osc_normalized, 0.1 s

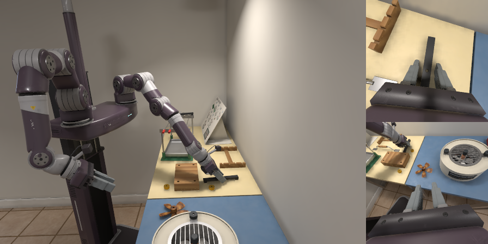R 330 -360 218, 58 50 -64, 65 -76 0, 26. L 630 98 18, 56 25 -79, 41 -91 0, 40. Base. Camera 800 -876 631, -33 89 -30, 94 33 -5

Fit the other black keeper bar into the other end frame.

[0.000, 0.000, 0.000, 0.000, 0.000, 0.000, 0.44, 0.004, -0.001, -0.003, 0.000, 0.000, 0.000, 0.99, 0.000, 0.000, 0.000]
